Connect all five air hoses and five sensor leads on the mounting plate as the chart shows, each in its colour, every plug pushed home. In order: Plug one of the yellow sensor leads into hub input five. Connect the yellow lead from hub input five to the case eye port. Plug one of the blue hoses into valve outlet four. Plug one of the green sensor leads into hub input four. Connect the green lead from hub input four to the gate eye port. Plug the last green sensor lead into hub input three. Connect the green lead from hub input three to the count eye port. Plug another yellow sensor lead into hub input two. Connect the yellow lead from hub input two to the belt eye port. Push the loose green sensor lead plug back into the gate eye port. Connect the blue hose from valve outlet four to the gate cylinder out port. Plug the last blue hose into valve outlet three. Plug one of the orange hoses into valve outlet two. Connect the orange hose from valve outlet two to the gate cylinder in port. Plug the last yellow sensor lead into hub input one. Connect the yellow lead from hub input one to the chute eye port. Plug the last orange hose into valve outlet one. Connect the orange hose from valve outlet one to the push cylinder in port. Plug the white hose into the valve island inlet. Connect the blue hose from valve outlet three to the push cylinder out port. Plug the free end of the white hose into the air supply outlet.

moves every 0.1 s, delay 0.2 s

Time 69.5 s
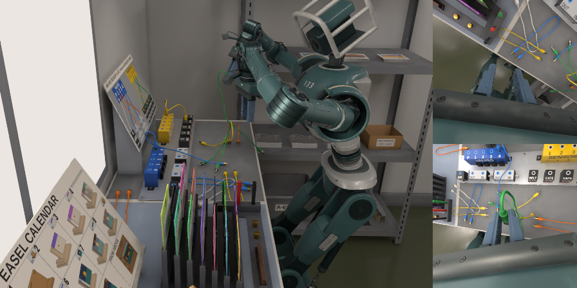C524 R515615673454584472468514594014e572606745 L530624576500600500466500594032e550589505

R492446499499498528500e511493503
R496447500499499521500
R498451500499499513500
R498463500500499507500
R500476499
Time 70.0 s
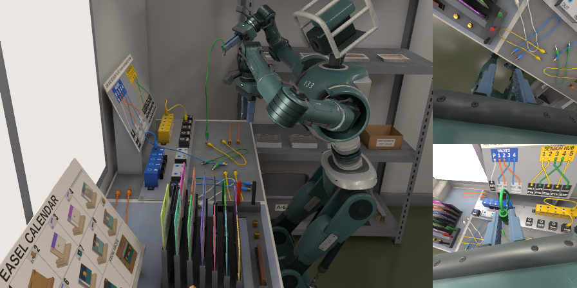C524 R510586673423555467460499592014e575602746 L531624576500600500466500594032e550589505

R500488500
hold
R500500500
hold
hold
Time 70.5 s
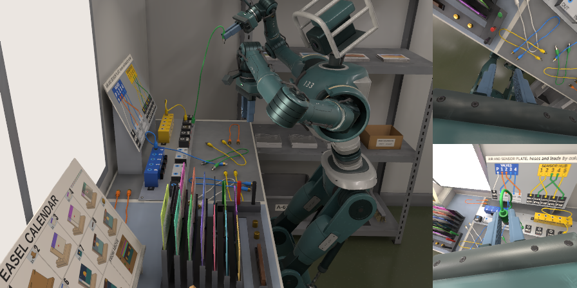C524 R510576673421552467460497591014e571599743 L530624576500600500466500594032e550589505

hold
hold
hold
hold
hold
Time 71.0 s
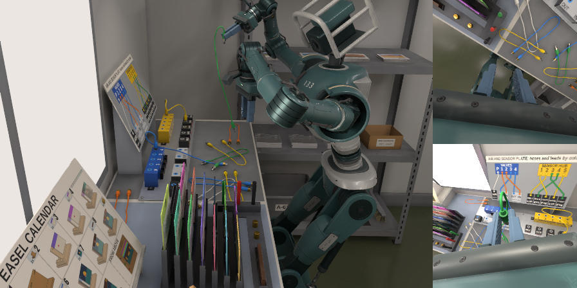C524 R510576673421552467460497591014e571599743 L530624576500600500466500594032e550589505

hold
hold
hold
hold
hold
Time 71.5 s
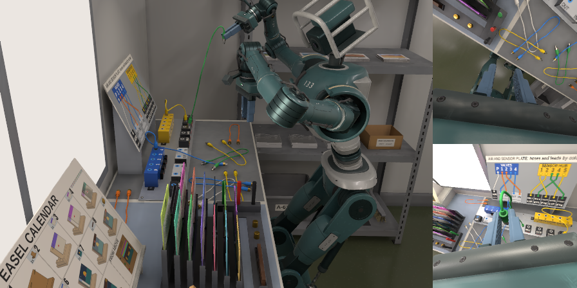C524 R510576673421552467460497591014e571599743 L530624576500600500466500594032e550589505

hold
hold
hold
hold
hold
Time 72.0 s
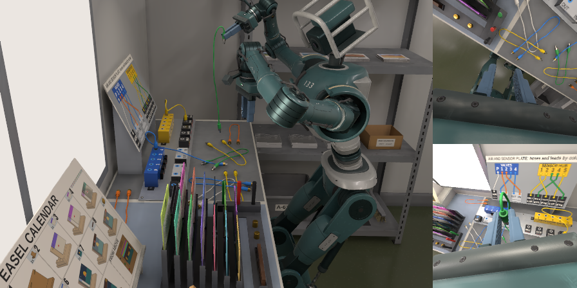C524 R510576673421552467460497591014e571599743 L530624576500600500466500594032e550589505

hold
hold
hold
hold
hold
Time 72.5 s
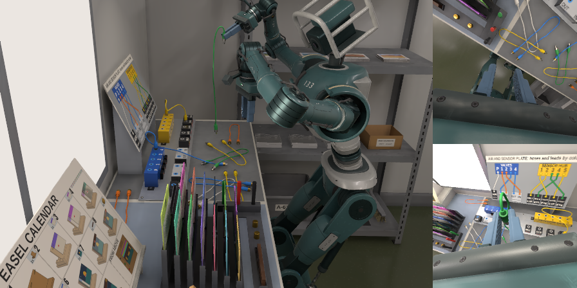C524 R510576673421552467460497591014e571599743 L530624576500600500466500594032e550589505

hold
hold
hold
hold
hold
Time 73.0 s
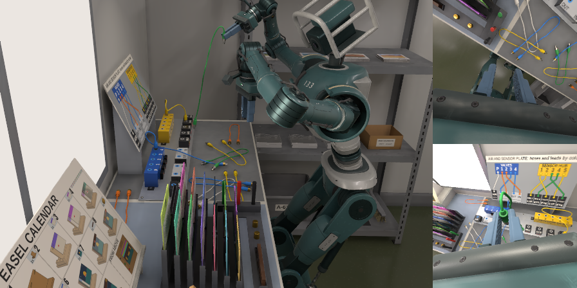C524 R510576673421552467460497592014e571599743 L530624576500600500466500594032e550589505

R500499502500500505500
R500498506501500511500
R502499516502500516500
R504499526503501519500
R507501533505501518500
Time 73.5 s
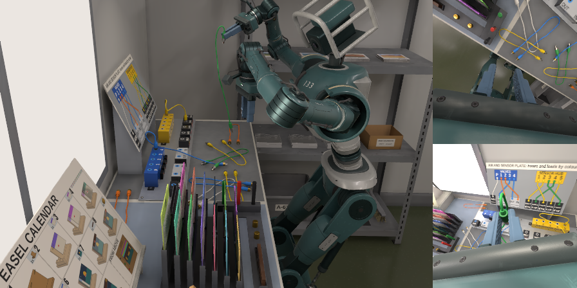C524 R510576675416544467460492591014e574601745 L530624576500600500466500594032e550589505

R508502535506500515500
R508503535507500512500
R509503535507501509500
R509504535508501507500e545511495
R508505536509501507500e539512492 Le499501500
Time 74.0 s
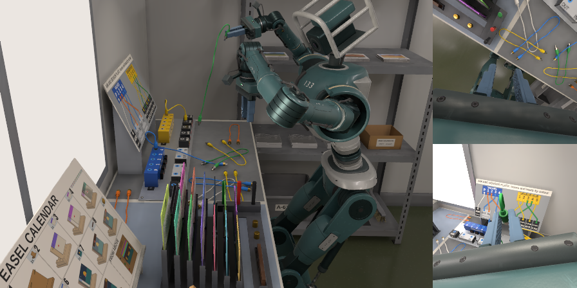C524 R514577693407521471466472590014e605610750 L530624576500600500466500594032e550589505

R508504535509502506500e533513492
R509504535509502505500
R509506535509501503500
R508507536510501503500
R506507536511502504500
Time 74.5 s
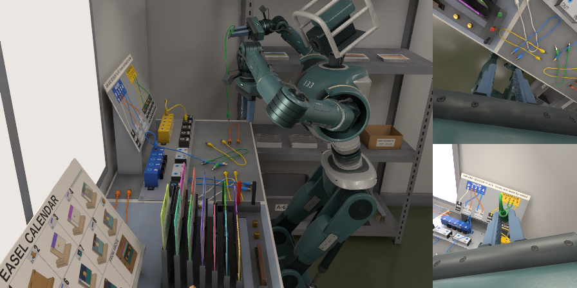C524 R518579712404514477473455585014e626616746 L530624576500600500466500594032e550589505

R504508535511502504500
R501510535511502504500
R497512535511501505500e502513497
R493515533511501505500e500514498
R488517531510501505500e496511500
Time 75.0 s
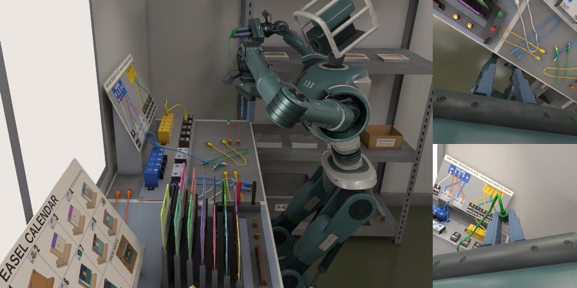C524 R520584731402511482479437575014e634622742 L530624576500600500466500594032e550589505

R482520525505500503500
R477522519501499500500
R472523512497498498500
R470523506494498497500
R469523501492498496500
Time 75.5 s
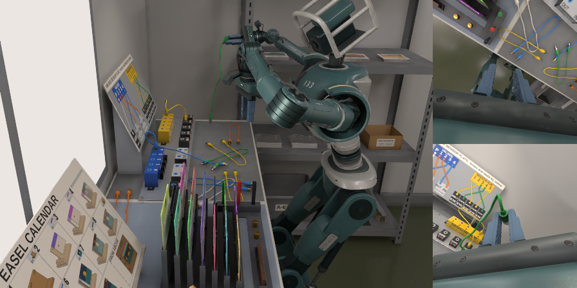C524 R511594745402507482482429568014e630626743 L530624576500600500466500594032e550589505

R468522497492498496500
R467523495492498496500
R466524495492498495500
R464527494492498494500
R463530493492498493500
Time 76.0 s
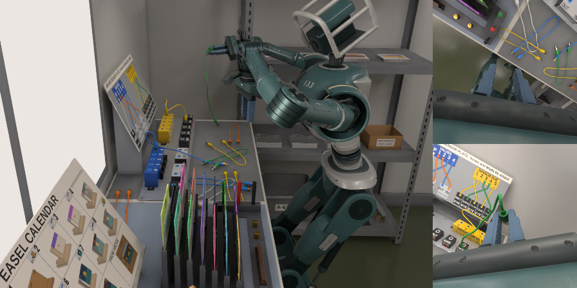C524 R493607745404512476474441577014e619622748 L530624576500600500466500594032e550589505

R460536493490497492500
R459540493490497490500
R460543493490498488500
R463547493490498487500
R466551493490498486500
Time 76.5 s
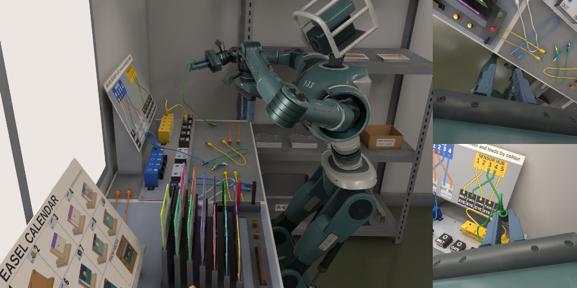C524 R472626741408522469462461584014e600614751 L530624576500600500466500594032e550589505

R469553494490498485500e449494488
R472554494490498484500
R474554494491499484500
R478554493493499487500
R482551493495499491500
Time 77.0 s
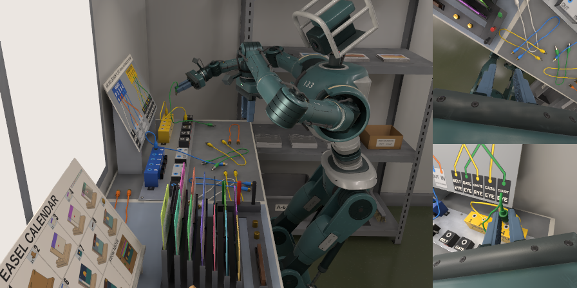C524 R455655738418541459451489587014e572610745 L530624576500600500466500594032e550589505

R482537491
R480522489499500499500
R483510491
R488504493
R494501497
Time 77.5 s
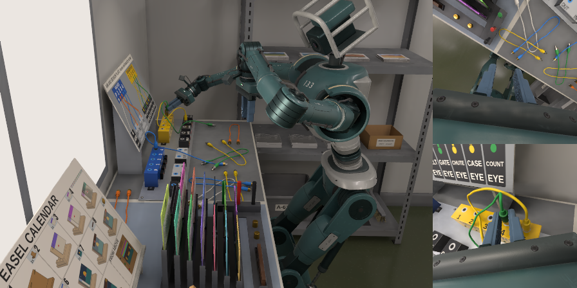C524 R444675733424547455449501586014e552621733 L530624576500600500466500594032e550589505

hold
R500499500
hold
R500500500
R501501500501500499500
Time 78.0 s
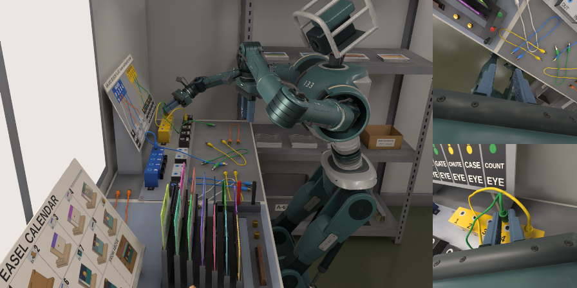C524 R441675731424547455450500586014e549623730 L530624576500600500466500594032e550589505

R502503499501500498500
R502503500501500498500
R502504500501500499500
R501504499501500499500
R501505499
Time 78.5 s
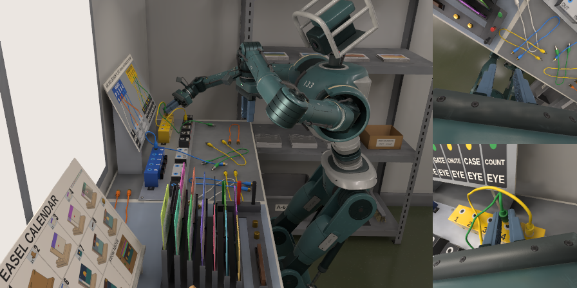C524 R442676731425549456450500586014e549623730 L530624576500600500466500594032e550589505

R500505500
R500505501
R500505500
R500505499
R501507500
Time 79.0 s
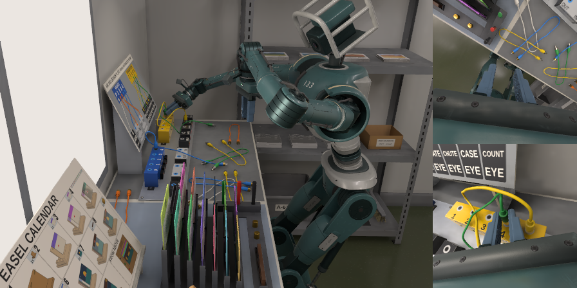C524 R442679731425550456450500586014e549624730 L530624576500600500466500594032e550589505

R501508500
R501509501
R501509501
R502511501
R502513501
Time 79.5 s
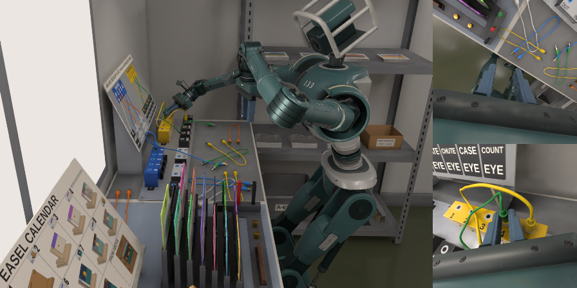C524 R442680731425549456450500586014e548625729 L531624576500600500466500594032e550589505

R502514501
R502516501
R502515501
R502516501
R502517501
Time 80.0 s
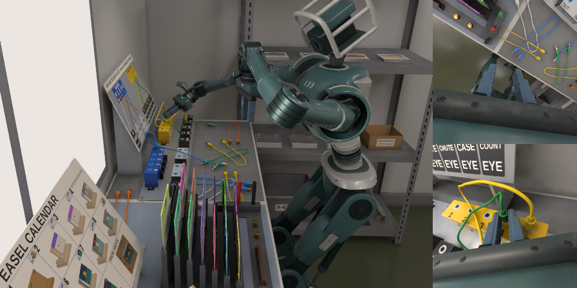C524 R442681731424548456450500587014e548627728 L531624576500600500466500594032e550589505

hold
hold
R501508501
R500501501
R500500501
R501499501501500500513
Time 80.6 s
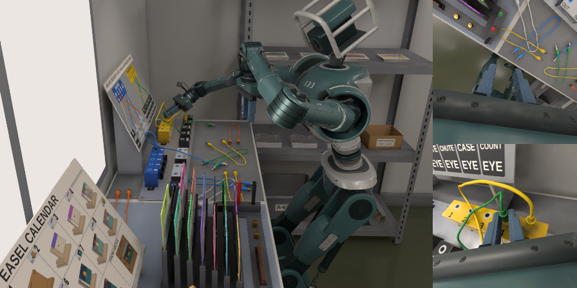C524 R442681731424548456450500587014e547627728 L531624575500600500466500594032e550589505

hold
R500499501
hold
hold
hold
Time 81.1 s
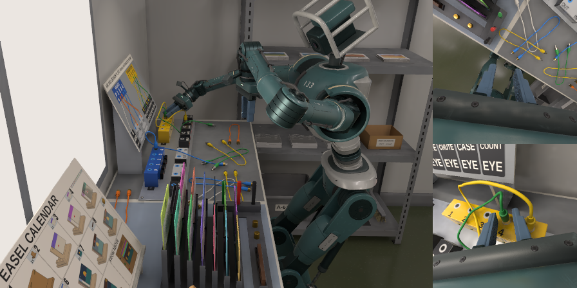C524 R442681732425550456450500586027e548626729 L530624576500600500466500594032e550589505

R501498500
R503492501
R506483503e508482511
R514472505
R525465507
R539467506
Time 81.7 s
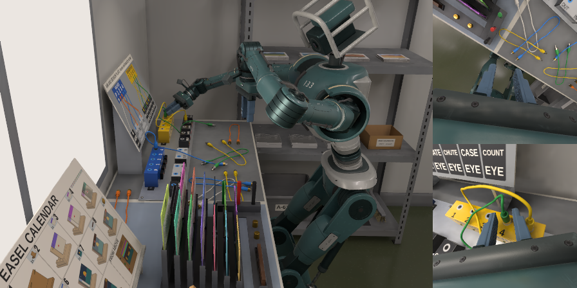C524 R444678732425550457450500586027e550622731 L530624576500600500466500594032e550589505

R551474503500499499505
R556479500
R557481500
R554482501
R548484501
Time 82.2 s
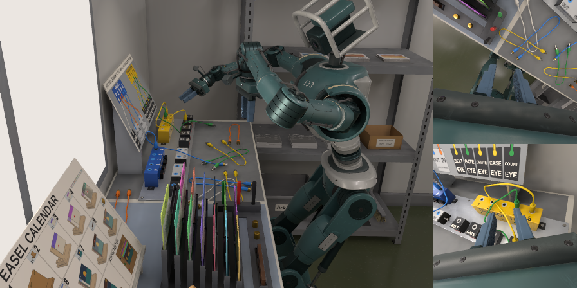C524 R466662734425550457450500587032e577609747 L530624576500600500466500594032e550589505

R537489501500500499500
R525493501
R512496501
hold
hold
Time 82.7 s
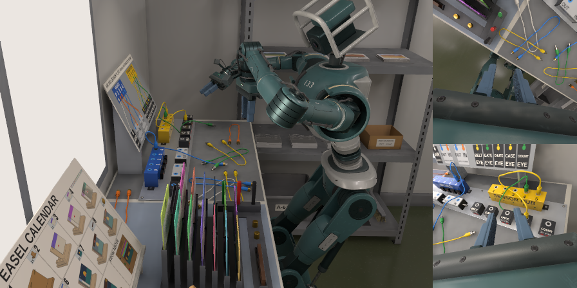C524 R488654734425550456450500586032e603617750 L531624576500600500466500594032e550589505

hold
B500500503
B500500512
B500500526
R500500499 B499500539
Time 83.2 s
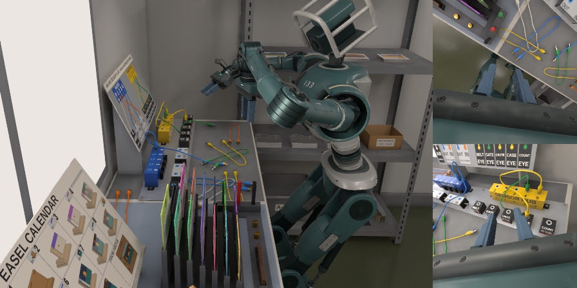C524 R488654733426550456449500586032e604618750 L531624575500600500465500594032e550589505

B499501550
B499501560
B499501567
B499500572
B499500574
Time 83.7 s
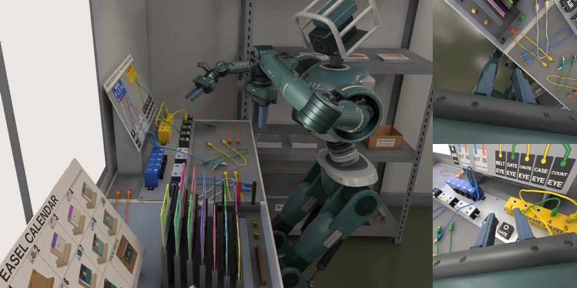C524 R470654709435550443434500575032e583617747 L540624561500600500449500586032e568589496

B499501574
B500501570
B500501565
B499500558
B499500548
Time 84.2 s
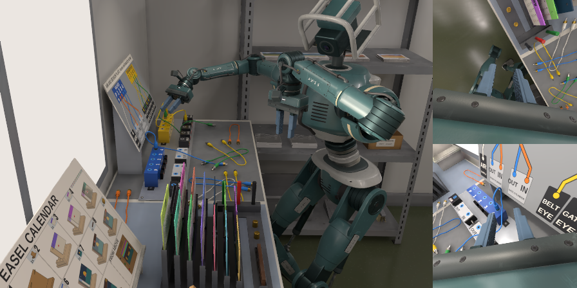C524 R450654666453550427416500555032e549617734 L558624543500600500428500569032e603589488

B499500537
B500501524
B500501510
hold
hold
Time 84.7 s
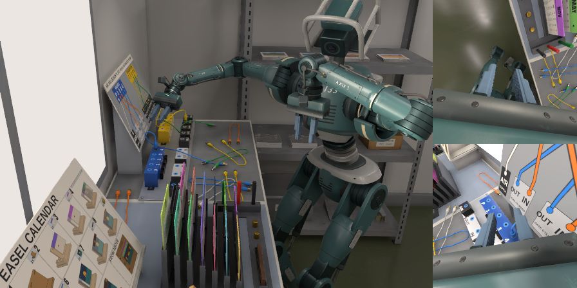C524 R445654642464550421409500542032e531617721 L569624535500600500418500558032e625589488

hold
hold
hold
hold
Re499495500
hold
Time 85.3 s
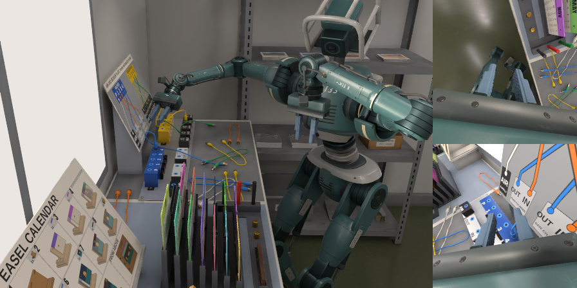C524 R445654642464550421409500542032e531618721 L569624535500600500418500558032e625589488

Re499492500 Le500499501
hold
Re499494499 Le500500501
hold
Re499494499 Le500500500
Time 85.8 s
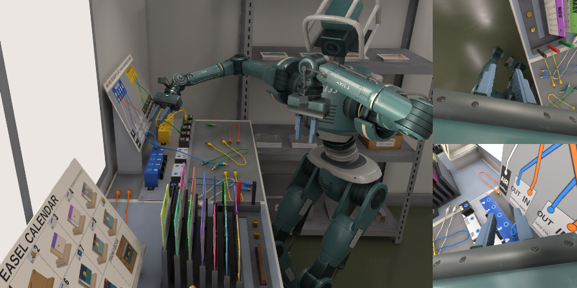C524 R445654642464550421409500542032e530615721 L569624535500600500418500558032e625588488

R500499499
Re499494499 Le500500500
hold
Re499495499 Le501500500
hold
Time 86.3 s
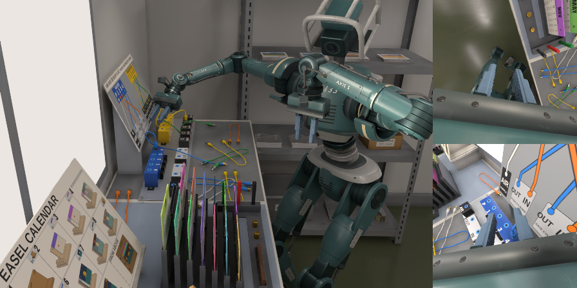C524 R445654642464550422409500542032e530612721 L569624535500600500418500558032e625588488

Re500495499
Le499502499
R500500500e499493499 Le499504499
Re499491498
hold
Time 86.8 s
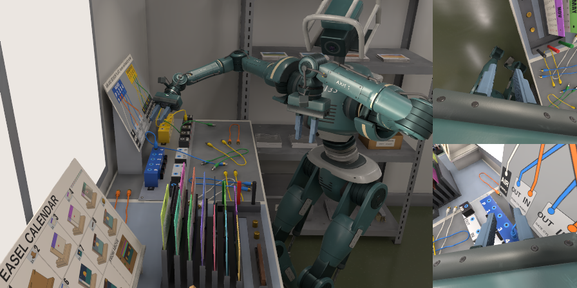C524 R445654642464550422409500542032e529610720 L569624535500600500418500558032e625588488

Re499493498
hold
Re499492498
Re498489497
Re498489497
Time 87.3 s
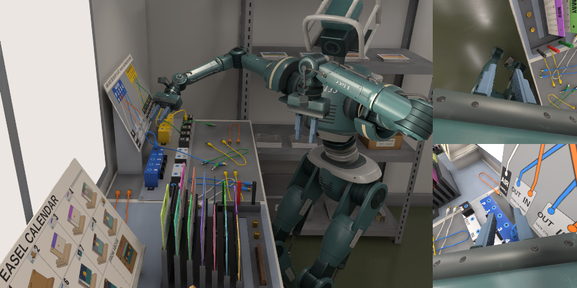C524 R445654642463550422409500542032e529606720 L569624535500600500418500558032e625589488

Re498490497
R500499500e498490497
Re499493498
R500500499
hold
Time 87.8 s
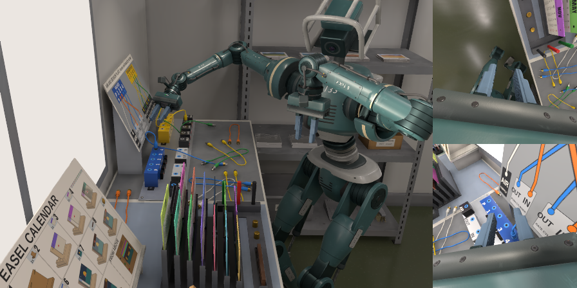C524 R445654642463550422410500543032e528600718 L569624535500600500418500558032e625589488

R500500500
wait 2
R500500501500501496500
R502500503500503491500
R508497513501505485500
R514492525501507479500
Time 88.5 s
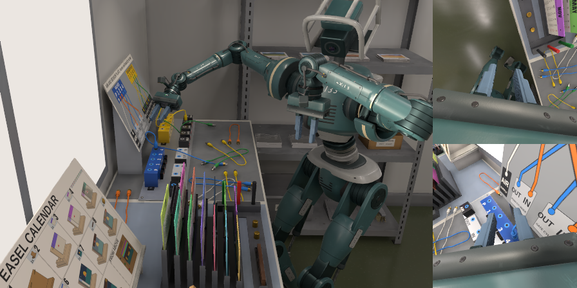C524 R445654642464551422410503543032e527600718 L569624535500600500418500558032e625589488

R519487537502509477500
R523484545503509478500e519457494
R525483549503509480500e521461494
R526483551503509482500e521468495
R526485552503508483500e519473494
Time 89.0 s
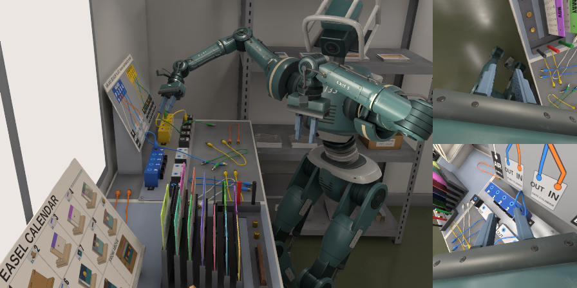C524 R453649658474565428423532556032e533583716 L569624535500600500418500558032e625589488

R526489552504509483500
R526497552505510483500
R527503553505510483500
R526510554505510483500
R526517553505510484500
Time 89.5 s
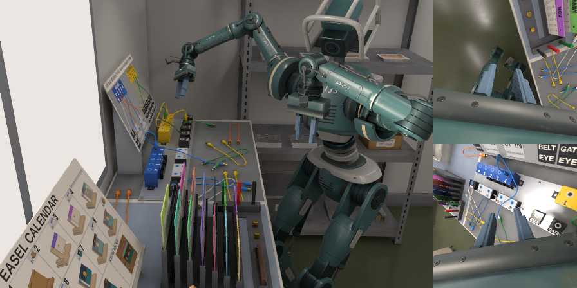C524 R467642686485576437448549571032e543569713 L569624535500600500418500558032e625589488

R525523550506510485500
R524528549506511485500e489507500
R523532547506511486500
R523536546507510487500
R522538545507511487500
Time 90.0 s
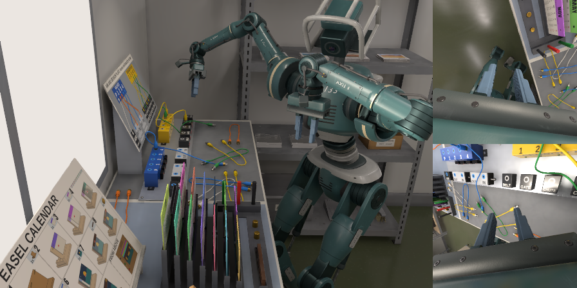C524 R481651714496584446479552583032e542570713 L569624535500600500418500558032e625589488

R521538544508512487500
R521538542509513486500
R520537540511515485500
R517534535513518484500
R514530528515520483500
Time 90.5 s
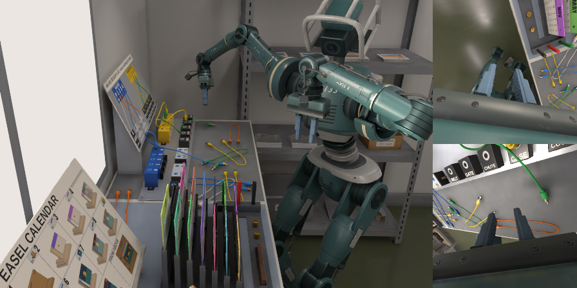C524 R493671738507590457511542590032e534583716 L569624535500600500418500558032e625589488

R510524517516521483500
R505518508516520485500
R502515503512514490500
R500514501507507495500
R500510500
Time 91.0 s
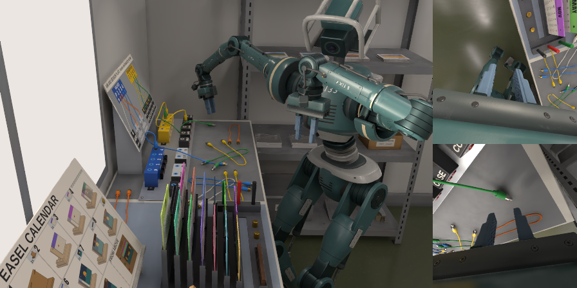C524 R499685751524594477552508585032e527593716 L569624535500600500418500558032e625589488

hold
R500500500
hold
hold
R500496500500496501500
R500490500500492502500
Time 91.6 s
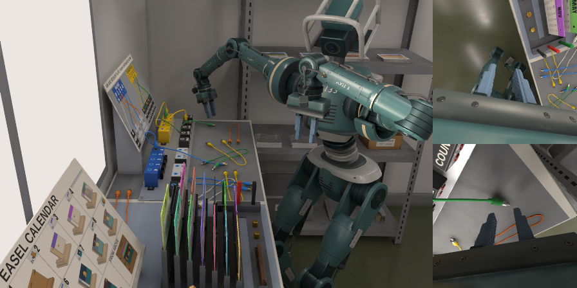C524 R499689751527594481557500582032e526595715 L569624535500600500418500558032e625589488

R499475500501489502500
R499460498501487502500
R499449497500486502500
R499447497500486502500
R498464497501481502500
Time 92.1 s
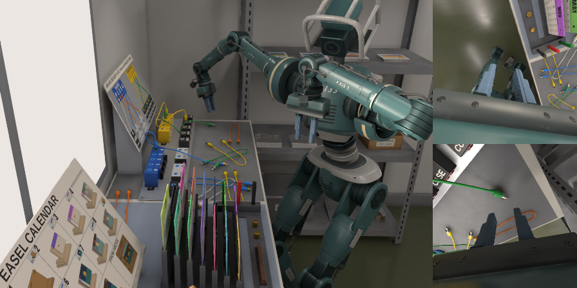C524 R499679751526595486544501590032e527585713 L569624535500600500418500558032e625589488

R498489496501476502500
R498520496501476501500e497501498
R498543497501479501500e491515503
R499548499501478500500
R498540501501477500500
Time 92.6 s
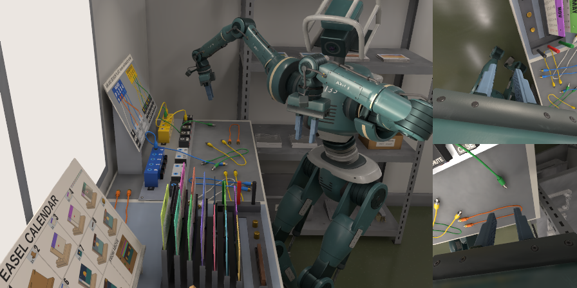C524 R498667749526597497508501600032e530573708 L569624535500600500418500558032e625589488

R499529501501483500500
R500521500500492501500
R500512500500497500500
R500504500500499500500
R500500500
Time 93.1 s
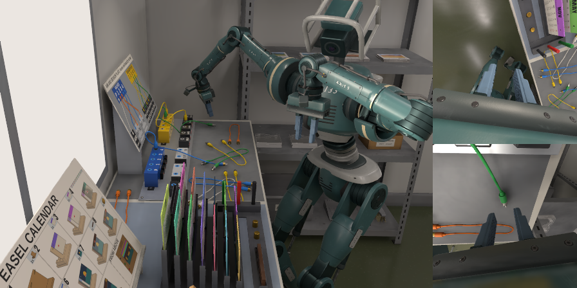C524 R498687749525597506476500597032e527582711 L569624535500600500418500558032e625589488

hold
hold
hold
R500503500
R501507501500501499500
R501514501501501498500
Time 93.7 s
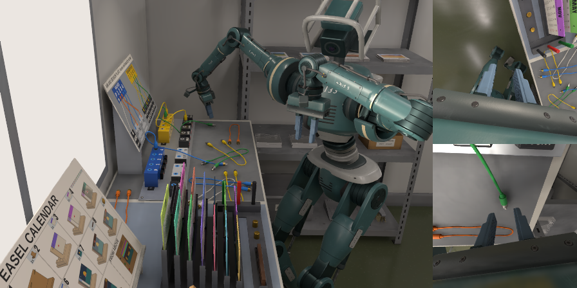C524 R498688749525597507475500597032e527583711 L569624535500600500418500558032e625589488

R501518500501500498500
R501521500
R500520501500500499500
R500515500
R500510500
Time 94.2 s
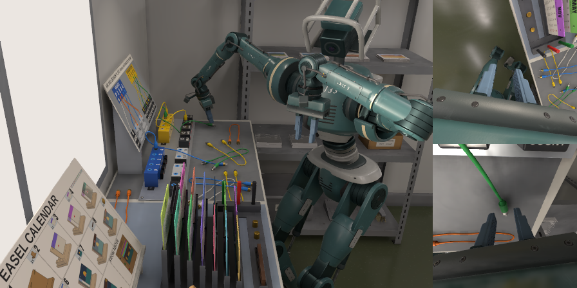C524 R498695749527596507475500597032e525589713 L569624535500600500418500558032e625589488

hold
hold
R500500500
R500500500500500500475
hold
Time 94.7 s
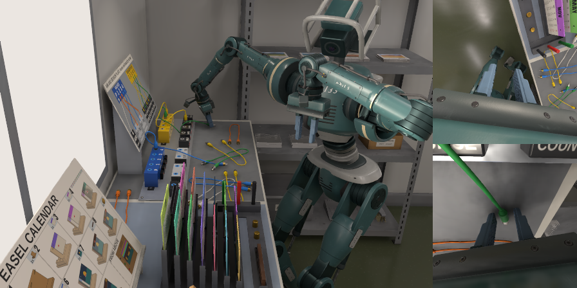C524 R498700749528596507475500597032e524593714 L569624535500600500418500558032e625589488

hold
hold
hold
hold
hold
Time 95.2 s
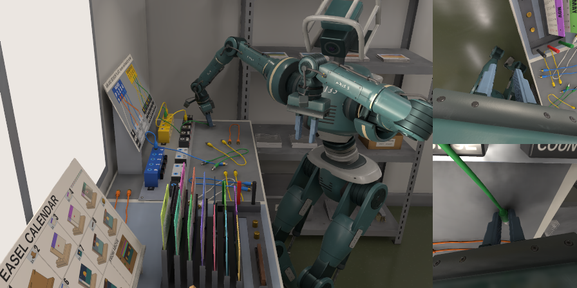C524 R498700749528596507475500597014e524593714 L569624535500600500418500558032e625589488

hold
R500492500
R499483499500500501500
R497474497500501508500
R494470494500502515500
R490471485500503521500
R486474474500504526500
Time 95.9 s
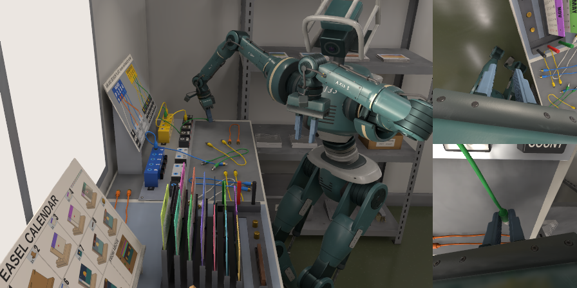C524 R497692748520598507476498597014e526586712 L569624535500600500418500558032e625589488

R483475466499505528500
R482476462498505527500
R481479461497504527500
R481482460497503528500
R481486460496503528500
